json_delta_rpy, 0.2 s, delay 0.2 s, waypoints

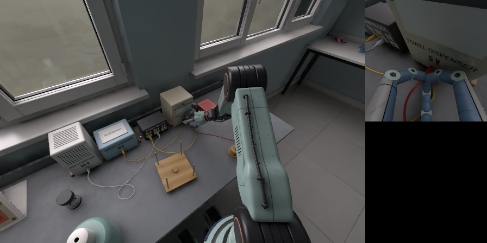R 544 -208 36, 65 47 -59, 21 -86 -46, 1, tips 0 -9 133, 4 3 129, -9 7 134. Base. Camera 41 165 720, 56 -39 -74, -57 -82 0

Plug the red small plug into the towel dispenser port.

{"arm": {"position": {"x": -0.3, "y": 1.0, "z": -3.1}, "rotation": {"roll": -14.6, "pitch": -2.3, "yaw": 3.4}, "grip": 0.00, "thumb": {"thumb_x": 0.0, "thumb_y": 6.7, "thumb_z": -4.5}, "index": {"index_x": -2.3, "index_y": -2.3, "index_z": -1.2}, "middle": {"middle_x": 8.7, "middle_y": -5.8, "middle_z": -6.9}}, "base": {"forward": -0.3, "left": 0.2, "turn_left": 0.0}}
